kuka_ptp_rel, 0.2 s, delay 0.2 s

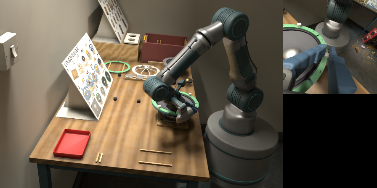R joints -55 24 108 0 103 -1, 205 245 113, -48 -67 -56, -82 57 1, 12. Torso joints 15. Base. Camera -15 1319 762, 35 -80 -49, -90 -44 8

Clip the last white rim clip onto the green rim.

PTP_REL {A1 -0.05, A2 -0.85, A3 -0.16, A4 0.13, A5 0.11, A6 -0.09}
GRIP(9.2)
